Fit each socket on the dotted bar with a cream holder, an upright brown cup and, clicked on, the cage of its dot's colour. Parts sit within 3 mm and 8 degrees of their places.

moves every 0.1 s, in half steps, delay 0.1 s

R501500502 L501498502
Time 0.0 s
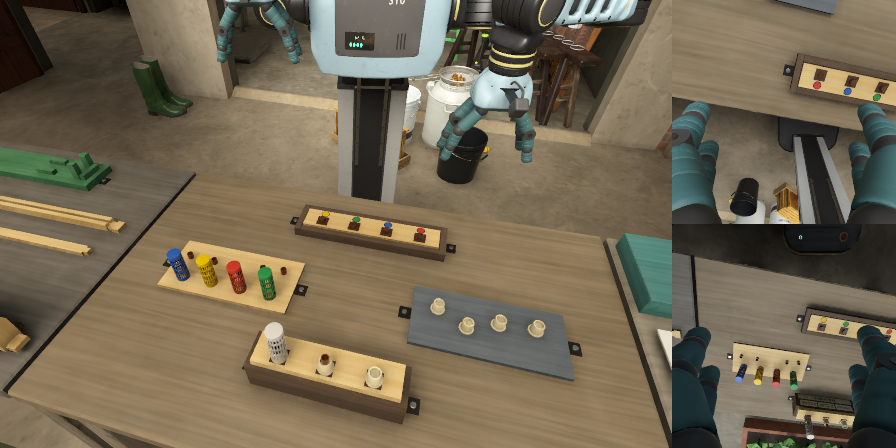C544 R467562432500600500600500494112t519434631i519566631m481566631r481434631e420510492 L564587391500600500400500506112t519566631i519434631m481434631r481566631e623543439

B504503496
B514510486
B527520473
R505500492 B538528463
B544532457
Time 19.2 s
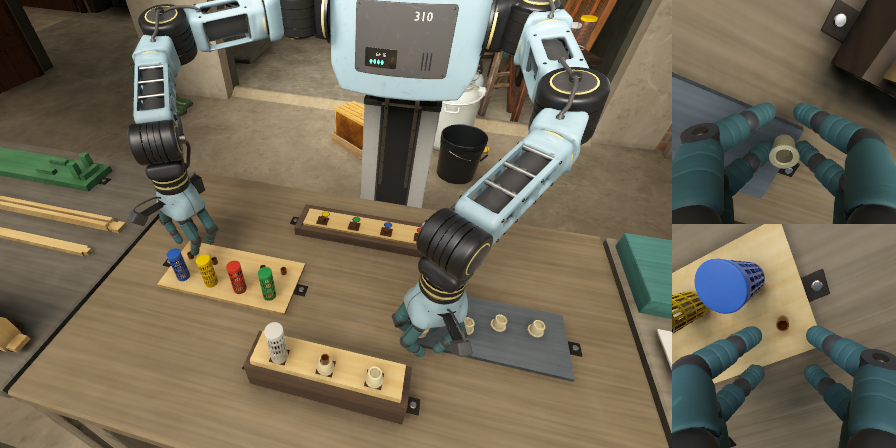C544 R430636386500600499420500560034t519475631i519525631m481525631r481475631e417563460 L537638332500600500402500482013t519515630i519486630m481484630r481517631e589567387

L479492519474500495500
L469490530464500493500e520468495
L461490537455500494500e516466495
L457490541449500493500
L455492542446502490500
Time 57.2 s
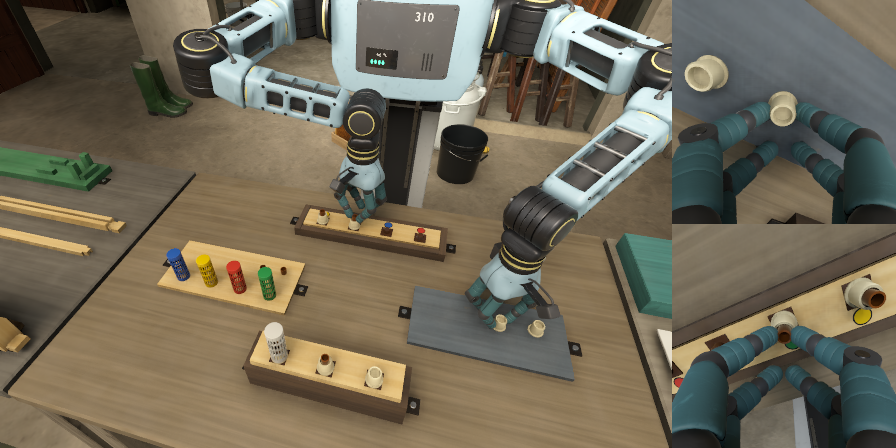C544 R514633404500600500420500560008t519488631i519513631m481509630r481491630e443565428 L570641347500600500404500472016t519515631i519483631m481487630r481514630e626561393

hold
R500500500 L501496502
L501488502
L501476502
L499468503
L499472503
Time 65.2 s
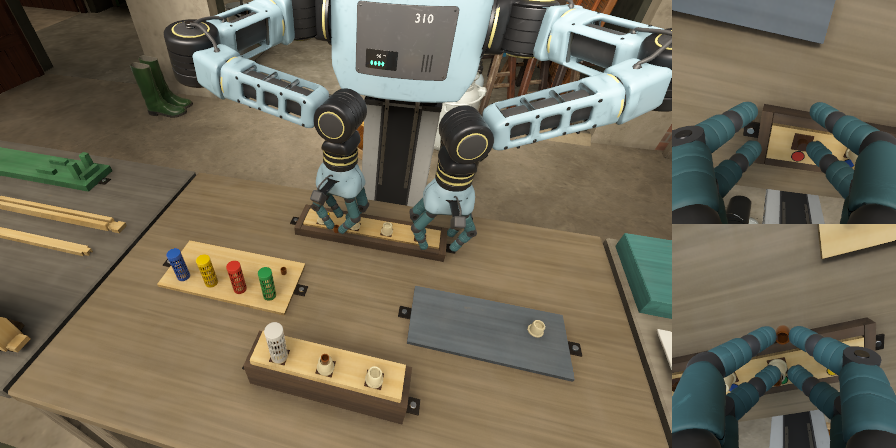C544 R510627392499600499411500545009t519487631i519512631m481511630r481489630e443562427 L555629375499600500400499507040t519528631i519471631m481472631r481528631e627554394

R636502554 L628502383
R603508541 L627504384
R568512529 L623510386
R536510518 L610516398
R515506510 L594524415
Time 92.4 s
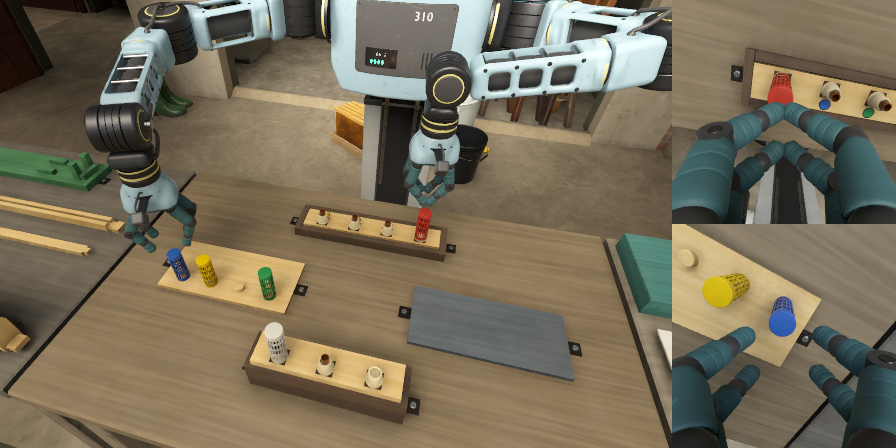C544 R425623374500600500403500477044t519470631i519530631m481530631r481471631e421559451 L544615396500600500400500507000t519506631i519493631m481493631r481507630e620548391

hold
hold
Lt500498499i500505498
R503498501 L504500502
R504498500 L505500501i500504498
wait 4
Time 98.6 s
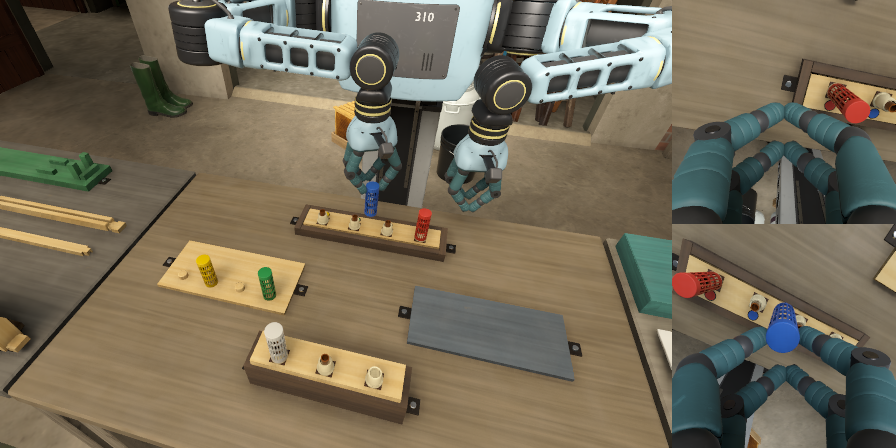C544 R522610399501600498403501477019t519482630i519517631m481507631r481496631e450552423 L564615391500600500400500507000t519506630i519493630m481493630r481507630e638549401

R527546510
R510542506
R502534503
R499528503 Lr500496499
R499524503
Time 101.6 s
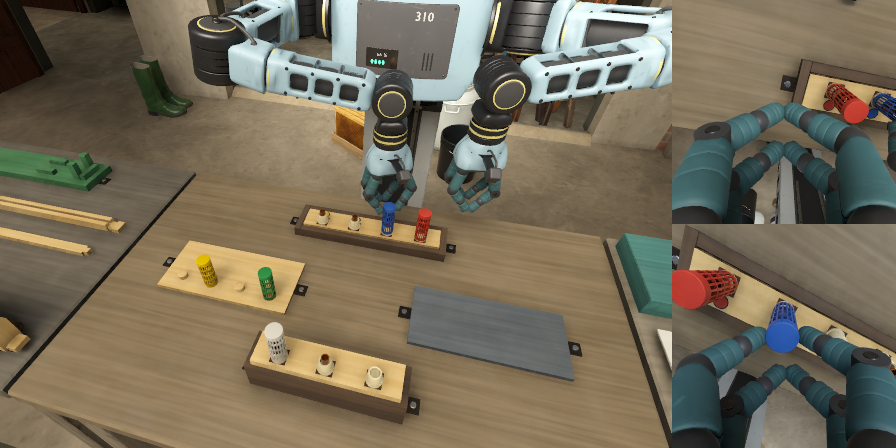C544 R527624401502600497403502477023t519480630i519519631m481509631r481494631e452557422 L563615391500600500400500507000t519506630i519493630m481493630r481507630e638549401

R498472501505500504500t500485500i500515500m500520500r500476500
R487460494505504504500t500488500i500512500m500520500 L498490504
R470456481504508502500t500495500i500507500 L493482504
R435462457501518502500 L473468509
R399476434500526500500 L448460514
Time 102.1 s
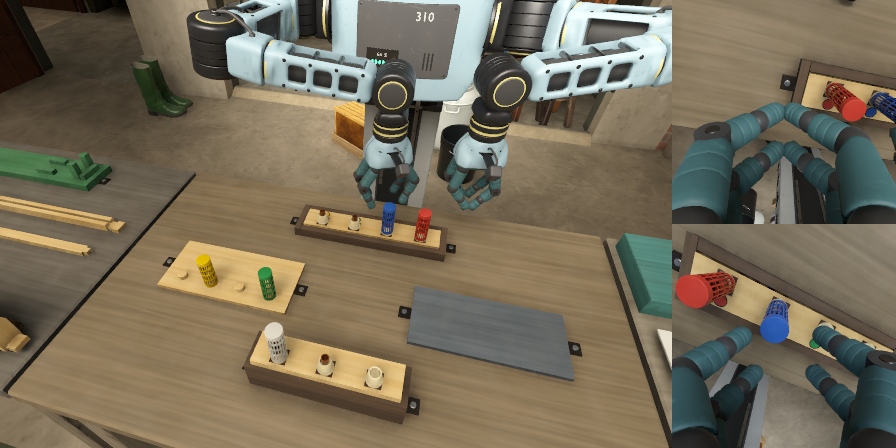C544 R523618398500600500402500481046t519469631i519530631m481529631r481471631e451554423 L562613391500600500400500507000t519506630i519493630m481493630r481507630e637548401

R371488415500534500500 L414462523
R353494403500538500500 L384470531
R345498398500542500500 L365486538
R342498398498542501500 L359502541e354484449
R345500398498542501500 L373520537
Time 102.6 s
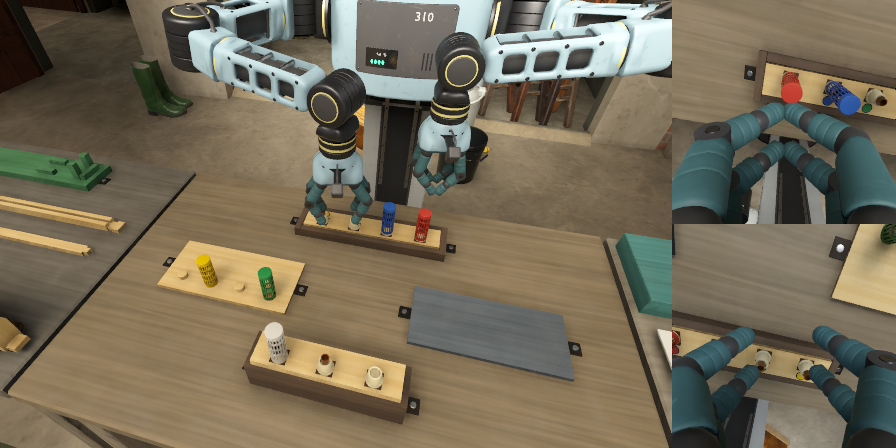C544 R497616380501600500400501505045t519469631i519530631m481530631r481470631e439555430 L542608396501600500400501507000t519506630i519493630m481493630r481507630e617544391

R352502402499540503500 L397532530
R371510415499534503500 L432538522
R398522433499528503500 L463536512
R434532455 L485526506
R465536476497510502500
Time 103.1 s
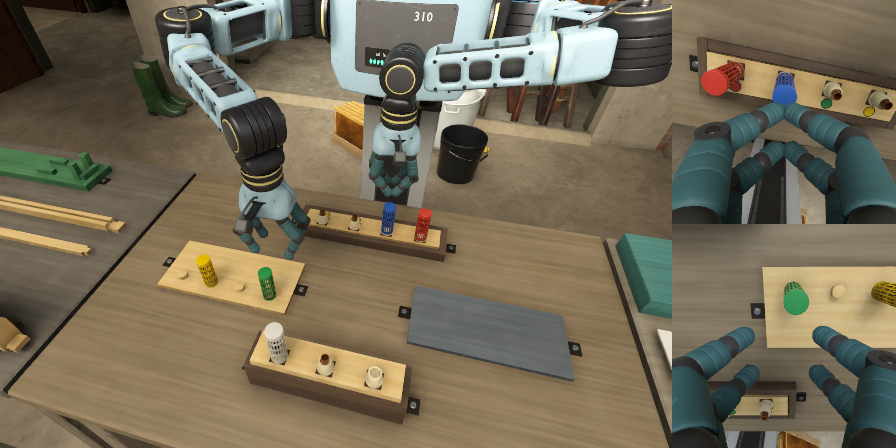C544 R473619364501600501404500527045t519469631i519530631m481530631r481470631e437557432 L528614400501600500400501507000t519506630i519493630m481493630r481507630e602545388

R488528491
hold
hold
hold
R501500502500500500500
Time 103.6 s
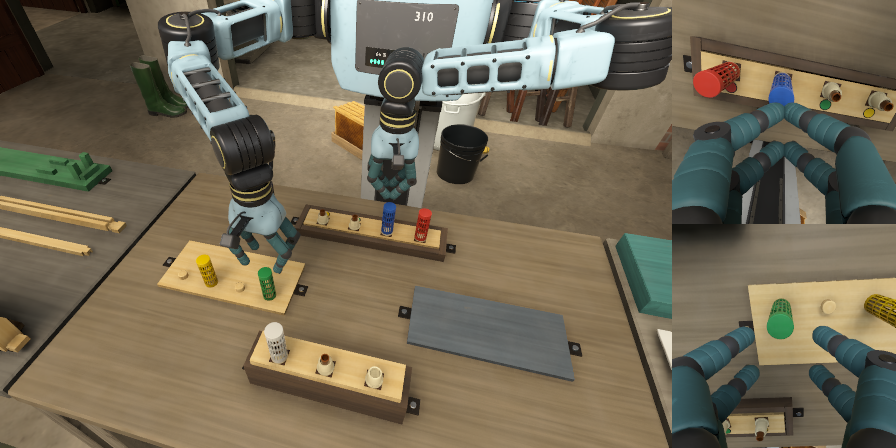C544 R471623363500600500404500529045t519469631i519530631m481530631r481470631e437558431 L528615400500600500400500507000t519506630i519493630m481493630r481507630e602546388

Li500504499
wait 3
R504498502
hold
hold
R503498501
hold
Lm500504499
hold
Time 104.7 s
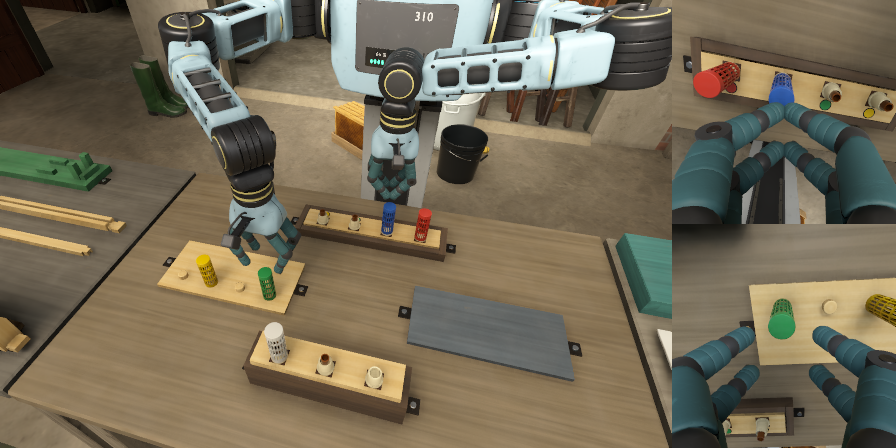C544 R471623363500600500404500529045t519469631i519530631m481530631r481470631e437558431 L528615400500600500400500507000t519506630i519493631m481493630r481507630e602546388

hold
R502510503t500504500i500495500m500495500r500505500 L505514504
R504520502 L508528505r500496499
R504530502t500504500i500495500r500506500 L508536505
R504530502t500504500i500495500m500495500r500506500 L505534504
R501526502t500504500i500495500m500495500r500506500 L504530502
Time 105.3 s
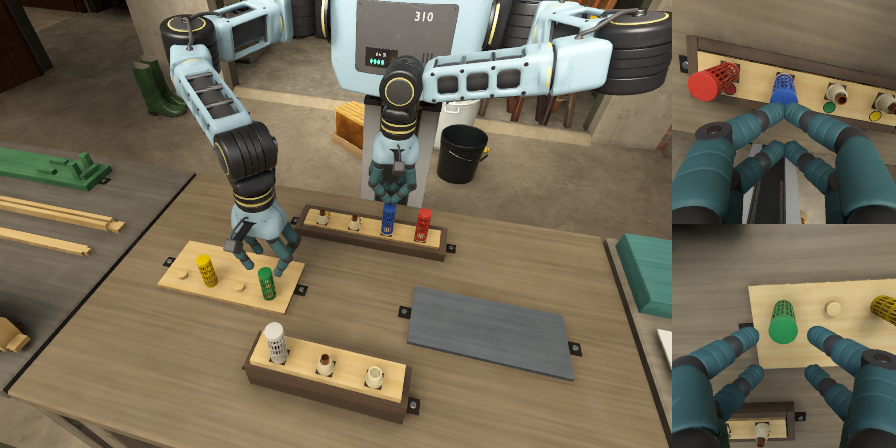C544 R472626363500600500404500529035t519474631i519525631m481525631r481476631e438560431 L529620400500600500400500507000t519506630i519493631m481494631r481507631e602548387

R501518502t500504500i500495500r500506500 L501526502
R501512502t500504500i500495500m500495500r500506500 L501528502t500494498i500509496m500508496r500492496
Rt500504500i500495500m500495500r500506500 L501528502t500491496i500514493m500513493r500487493
Rt500504500i500495500r500506500 Lt500490496
Rt500504500i500495500m500496500r500506500 Li500515494
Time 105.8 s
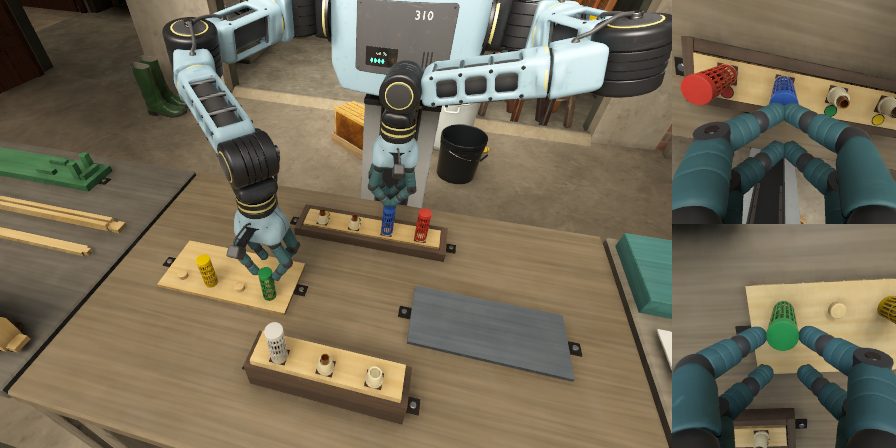C544 R472629363500600500404500529023t519480631i519519631m481518631r481484631e438561431 L528621400499600498400499507000t519505629i519494629m481495630r481506630e602548387

Rt500499500i500499500m500496500r500506500 L501500497500500500500
Rm500496500r500506499
Ri500500499m500496500r500506499 Lt500490497i500515494
Rm500496500r500505500 L500502500i500515494
Rm500496500r500505500
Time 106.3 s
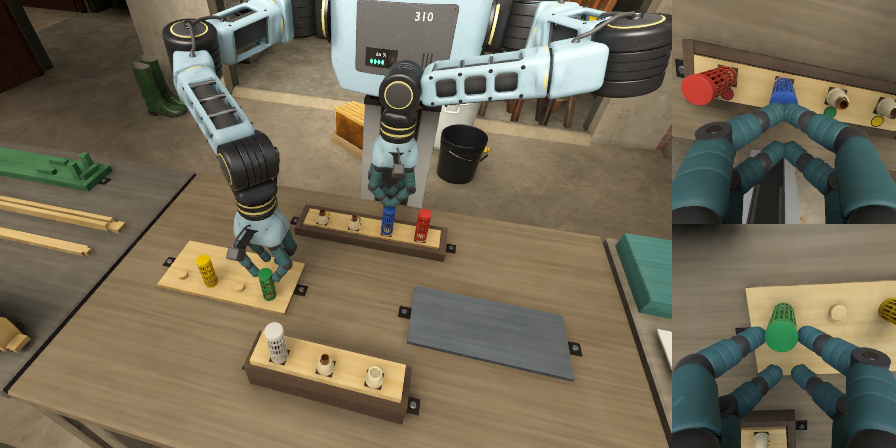C544 R472629363500600500404500529024t519479631i519518631m481513631r481492631e438561431 L528620400499600497400499507000t518505630i519494630m481495630r481506630e602548387

Rm500496500 Lt500489496i500516493
Rm500496500 L501488502504500500500
Rm500496500 L499470503506500499500
Rm500498500 L499466503506500499500i500517492
Rt500503500i500495499m500495498r500506498 L499472503t500490495
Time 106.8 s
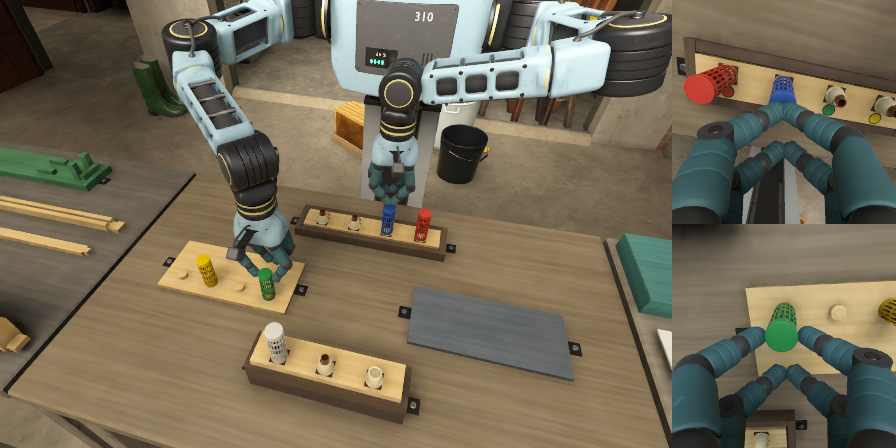C544 R472629363500600500404500529024t519479631i519518631m481509631r481495631e438561431 L528617400500600500400500507000t518504631i519494631m481495630r481506630e602547387

Rt500507498i500489497m500490495r500511495
Rt500508498i500487496m500488494r500513494 L501494502
hold
Rt500508497i500488495m500488494r500513493
Rm500487494 Lt500495498i500510496m500505498r500495498
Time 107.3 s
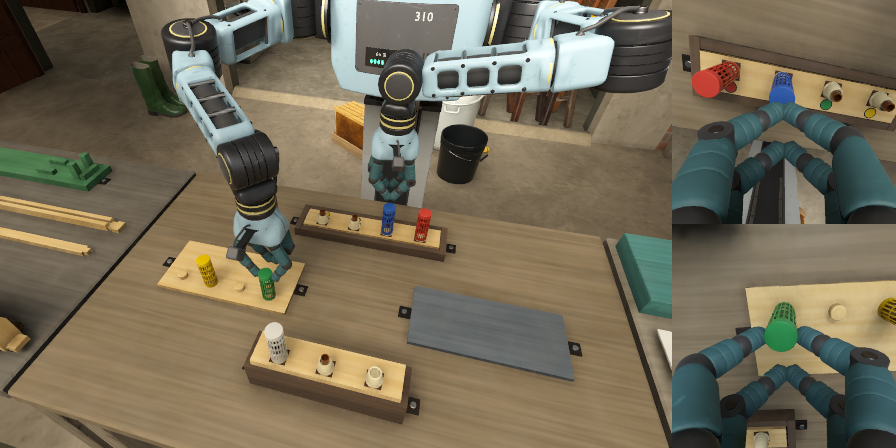C544 R472629363500600500404500529020t519480631i519516631m481508631r481497631e438561431 L528616400500600501400500506000t518505631i519494631m481495630r481506630e602547387

Rt500509497i500487495r500513493 Lt500497498i500506497m500502499r500498499
R501494502r500514493 Lt500498498
R501486502 Li500506497m500502499r500498499
R501472502i500486495m500486494
R501460502 Li500505498
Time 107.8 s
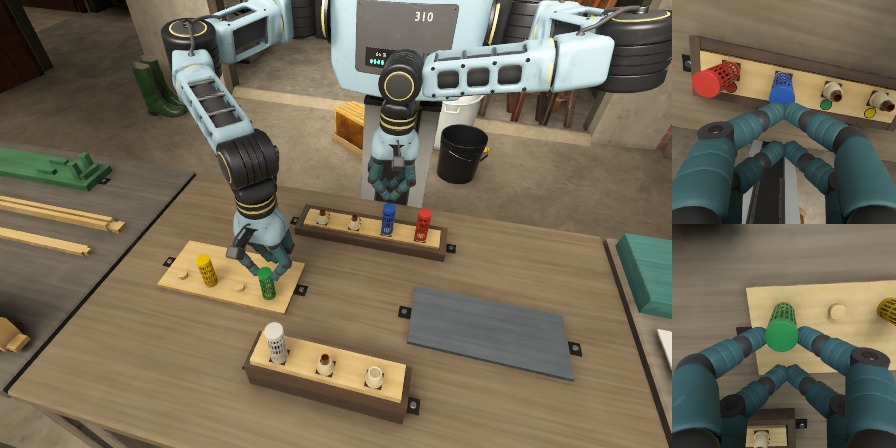C544 R472627363500600500404500529019t519481630i519516631m481508631r481497631e438561431 L528616400500600501400500507000t518506631i519494631m481493630r481507630e602547387

R501462502
Lt500497499
hold
Lr500497499
Li500504498
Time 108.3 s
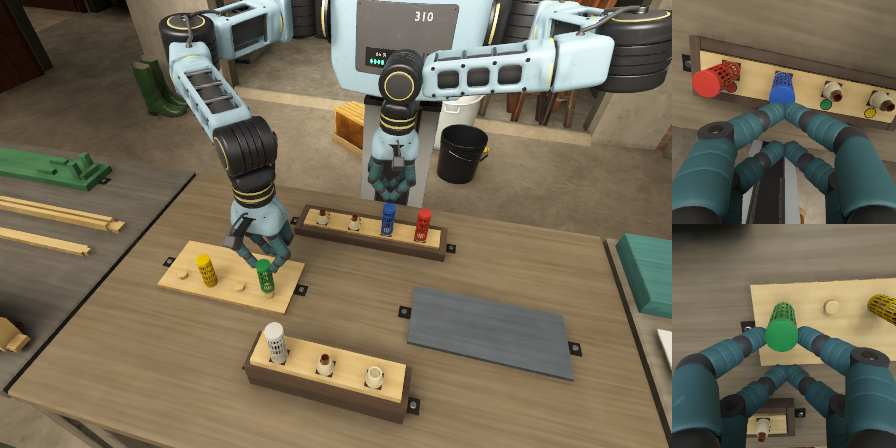C544 R472623363500600500404500529019t519481630i519516631m481508631r481497631e438559431 L528616400500600501400500507000t518506631i519494631m481493630r481507630e602547387

hold
R502496503
R503488505 L507498500t500498499
R505478509 L515496498
R519462521 L537494492498500501500m500503499
R537450539 L560496488
R564446565 L579498484
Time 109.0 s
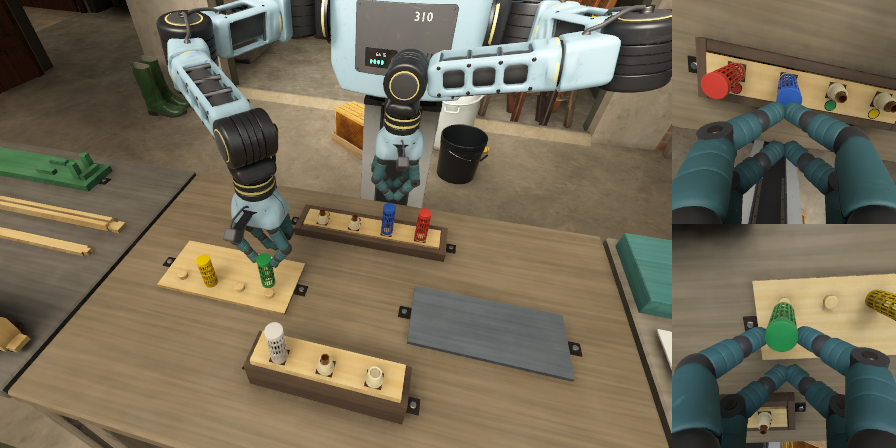C544 R474618365500600499404500529019t519481630i519516631m481508631r481497631e436557432 L532615399500600500400500507000t518507631i519494631m481493631r481507630e607546388

R584452588498500501500 L587498482
R600462603 L576498483
R609474615 L560500488
R612484620499500498500 L537500492
R613490621e509484492 Lr500496499
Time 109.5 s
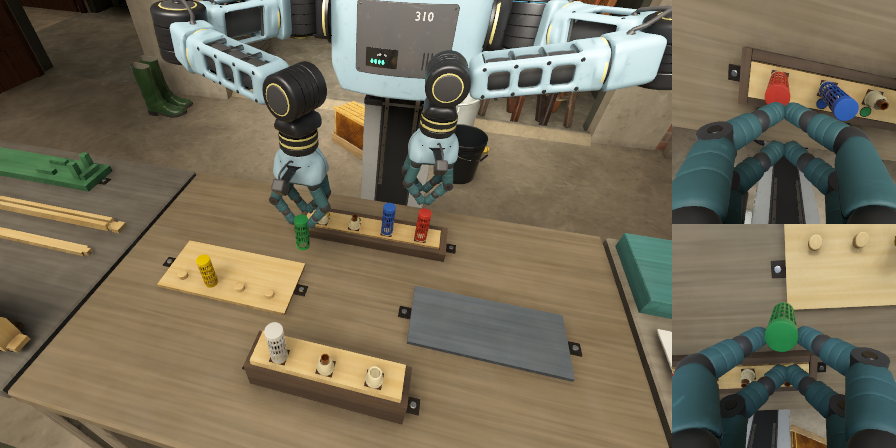C544 R490612381499600498404500529019t519481630i519516631m481508631r481497631e434554434 L545615396499600500400499506000t518507631i519494631m481493631r481507630e619547391

R608498617e522488482
R601506612 Le496492500
R582516593499500498500
R562526570 Li500503498m500504498
R540534544
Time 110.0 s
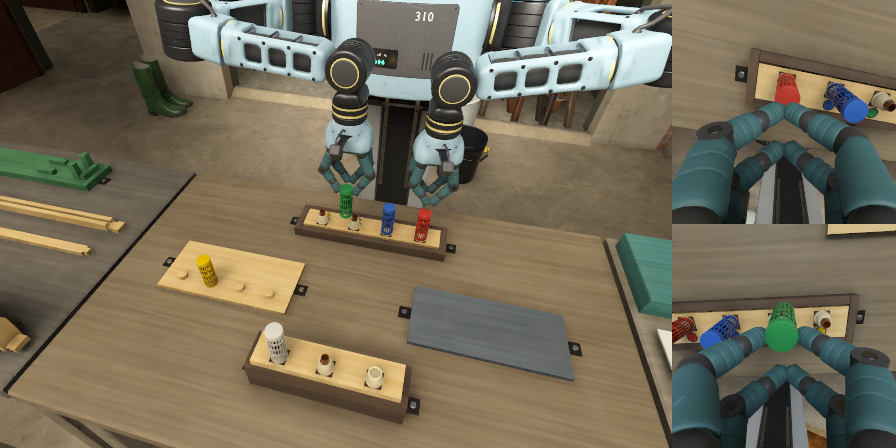C544 R510613402500600496404501529019t519481630i519516631m481508631r481497631e439551431 L546615396500600500400499507000t518507631i519494631m481493631r481506631e621547392

R521536525
R509532511
R503528505
R500524504
R499522503
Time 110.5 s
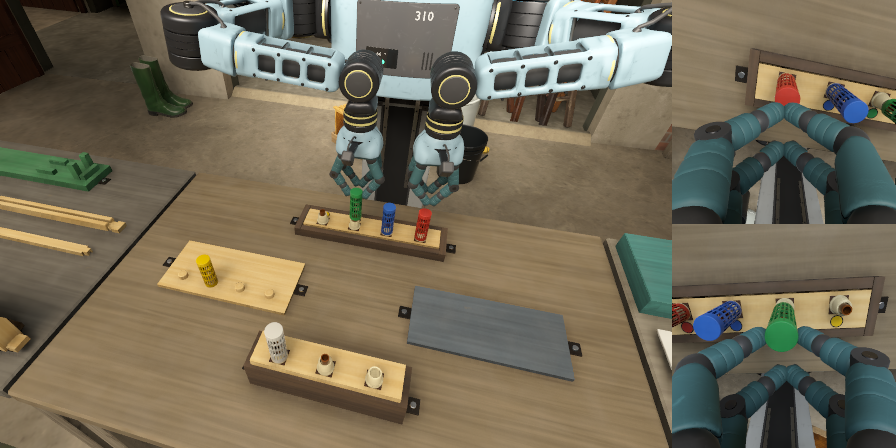C544 R513619405501600497404502529019t519481630i519516631m481508631r481497631e440554429 L546615395500600500400500507000t518506631i519493630m481493630r481506631e621546392

R499522503
R501524502
R501522502
R499518503
R499512503
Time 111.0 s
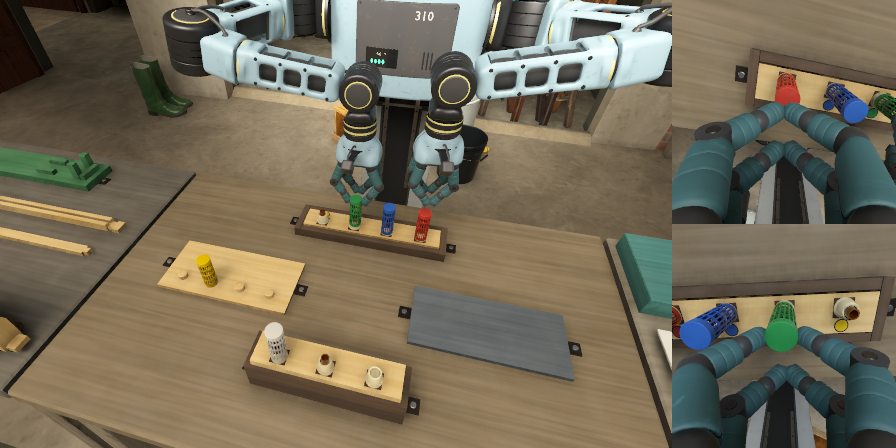C544 R513623405501600497404502529019t519481630i519516631m481508631r481497631e440556429 L546615395500600500400500507000t518506631i519493630m481493630r481506631e621546392

hold
hold
hold
R501498502t500507498i500488495m500488494r500512493
Rt500503500i500495499m500495498r500505498
R501496502t500499500i500501500m500501500r500499500 Lm500503499r500497499
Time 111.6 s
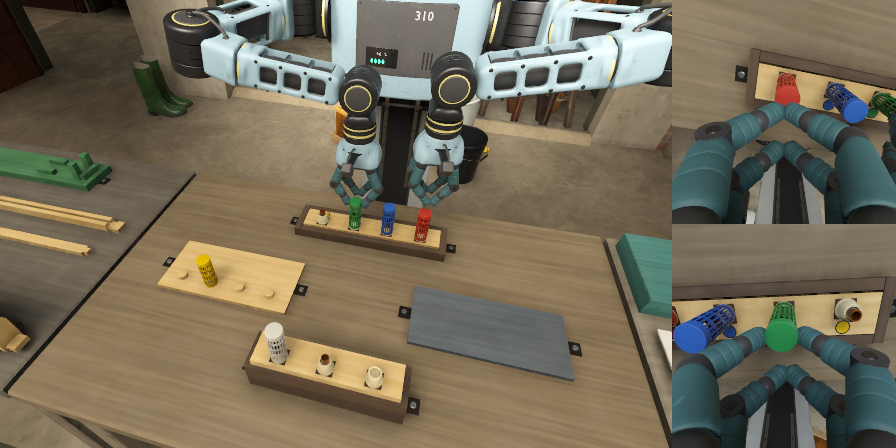C544 R513624405501600497404502529020t519481630i519516631m481508631r481497631e440557429 L546615395500600500400500507000t518506631i519493630m481493630r481506631e621546392

R501494502t500497500i500503500m500503500r500497500
R500484500504500502500t500496500i500505500m500505500r500495500 Lr500497498
R497474499508500502500t500485500i500514500m500520500r500478500 L499498503
R487462494t500488500i500512500r500476500 L499490503
R471456487504502500500t500494500i500508500 L495482503
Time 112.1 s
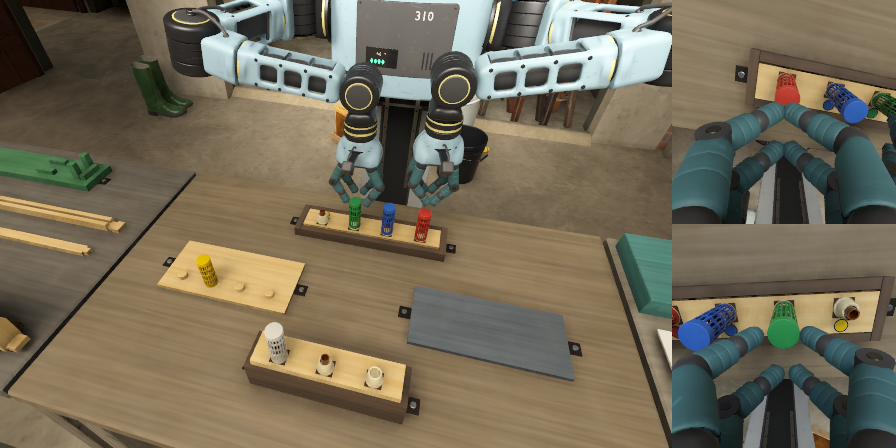C544 R513622405500600499404500529038t519471631i519525631m481519632r481485632e441556429 L546615396500600500400500507000t518506631i519493630m481493631r481506630e621546392

R436462470503506501500t500502500 L476468507
R400474452500508500500 L451460515r500497499
R368486436500510500500 L415462525
R348494427500512500500m500501500 L383472534
R339496423500512500500 L365486538
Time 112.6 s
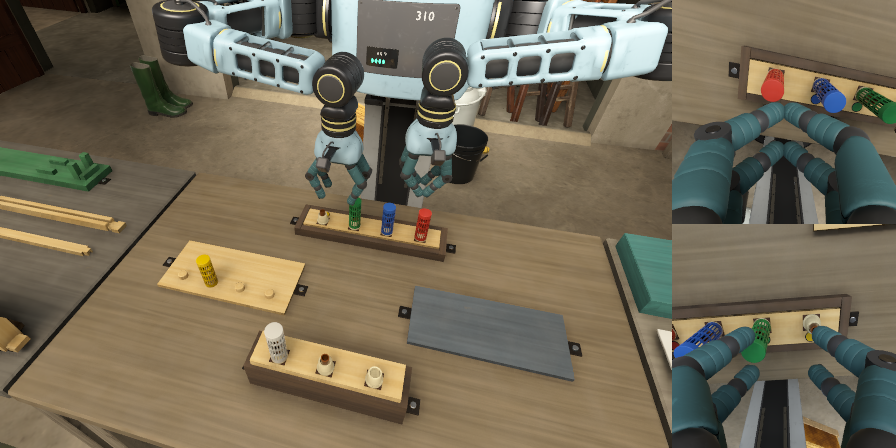C544 R497616397500600500405500533044t519470631i519530631m481529631r481470631e431554438 L538609397500600500400500506000t518506631i519493630m481493631r481507630e611543389

R336498422498512501500 L359502541500500500500
R335498421498512501500 L375520536
R337498420499512503500 L400534531
R341500422499512503500 L433538521
R347502425499510503500 L463536512
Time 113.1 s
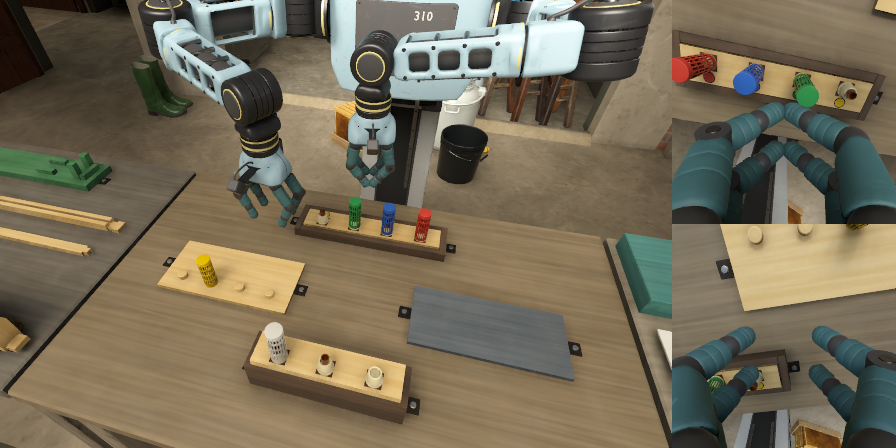C544 R466616381501600501408500540044t519470631i519530631m481530631r481470631e425556446 L514611404501600500400501507000t518506631i519493630m481493631r481507630e587545388

R370512437498510504500 L485524506
R396524450
R435534469
R465536484 Lm500504499
R487528494498502501500 L503500501
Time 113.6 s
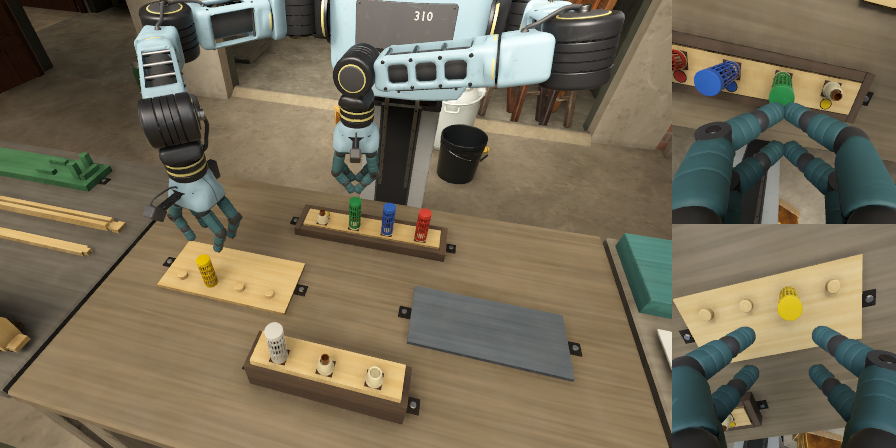C544 R444619371500600501411500545044t519470631i519530631m481530631r481470631e425558445 L511615405500600500400500507000t518506631i519493630m481493631r481507630e584546388

hold
Lm500504498
hold
hold
R505510501t500505500i500495500m500495500r500505500e503498494 L505514501
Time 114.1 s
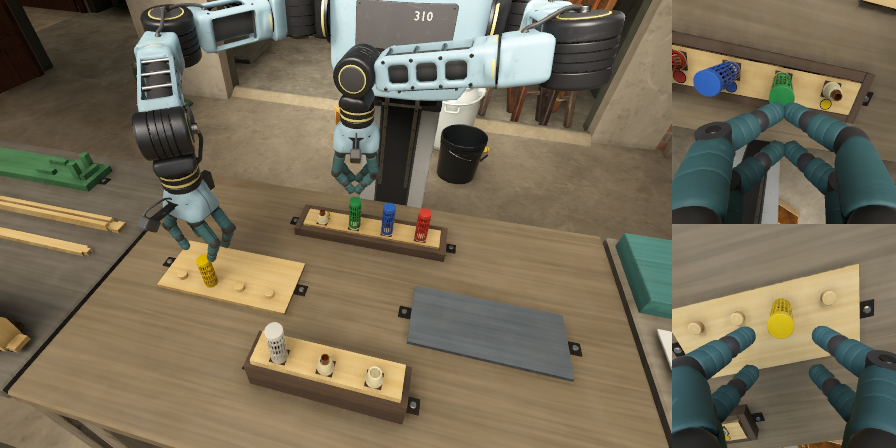C544 R443622370500600500411500545044t519470631i519530631m481530631r481470631e425559444 L511615405500600500400500507000t518506631i519493630m481494631r481507630e584546388

R507522500 L507528500
R509530499i500495500m500495500r500505500 L507536500
R506532499t500505500i500495500m500495500r500505500 L505534501
R504526500i500495500m500494500r500505500 L504530502
R503520501t500504500i500495500r500505500 L502526503
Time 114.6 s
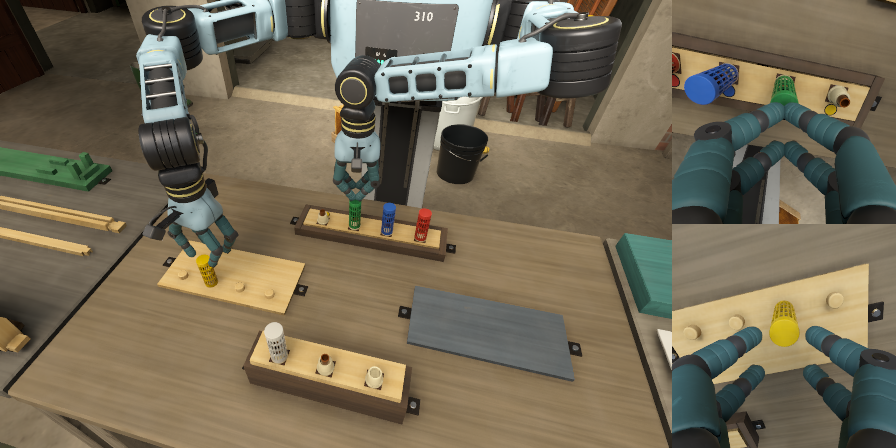C544 R444627370500600500411500545030t519477631i519523631m481523631r481477631e426560443 L511620404500600500400500507000t518506630i519493630m481494631r481507630e584549388

R501512502t500504500i500495500m500495500r500505500 L504528502t500495497i500509496m500508496r500492496
Rt500504500i500495500m500494500r500505500 L504528502t500491496i500515493m500513493r500487493
R502504499t500504500i500495500r500505500 L504528502
Rt500499500i500501500m500494500r500505500 L503524501t500491497r500487494
Rt500499500i500501500m500494500r500505500 L503514501i500515494m500512494e500500500
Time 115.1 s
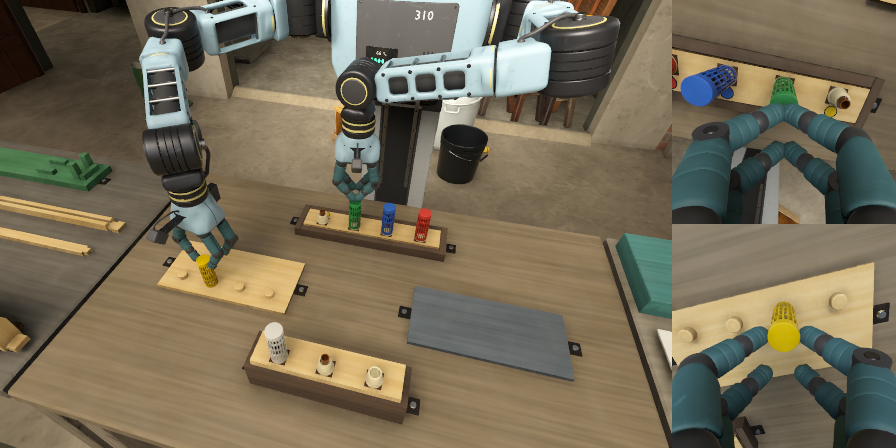C544 R444629370500600500411500545022t519481631i519519631m481516631r481483631e426560443 L511621405499600498400499506000t519505629i519494629m481495630r481506630e584549388

Rm500494500r500505500 L503498501e498496501
Rm500494500r500505500 L501478502t500490497i500516494
Ri500499500m500494500r500505500 L499462503t500491497i500515494
Rm500494500r500505500 L499460503t500490496i500516493
Rr500505500 Lt500489496i500517493
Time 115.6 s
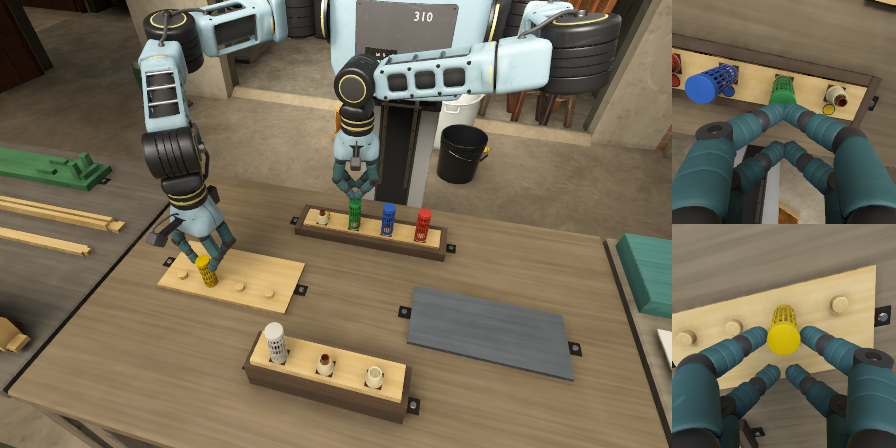C544 R444630369500600500411500545024t519480631i519520631m481508631r481490631e426561443 L511618404500600500400500506000t519505630i519494630m481495630r481506630e584547388

Rr500505500 L502484503
Rt500503499i500495498m500496498r500504498
Rt500507498i500489496m500490495r500509495
R501498502t500510497i500484495m500485492r500514493
R502492503t500510497i500485495m500485492r500514493 Lt500493496i500512494m500508496r500492496
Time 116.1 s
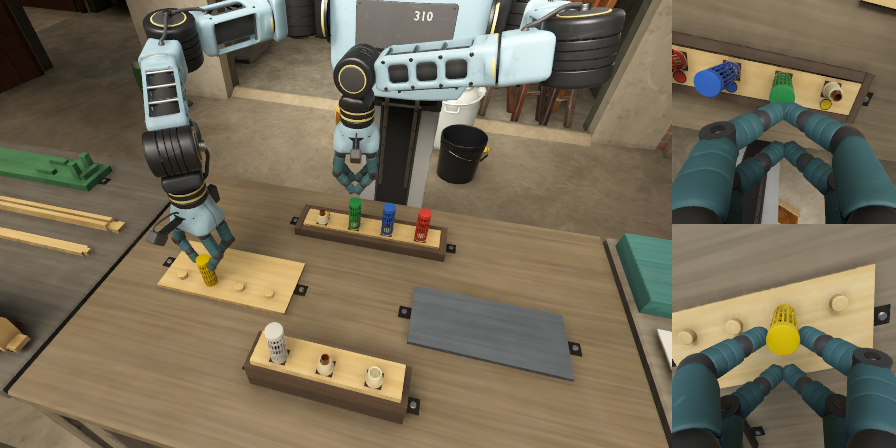C544 R444629370500600500411500545020t519482631i519517631m481505631r481493631e426560443 L511615405500600500400500506000t519505631i519494632m481495630r481506630e584546388

R502482503 Lt500497498i500506497m500502499r500498499
R504468502
R503458501 Lt500497498i500505497m500502499r500498499
R503464501
Lt500497498
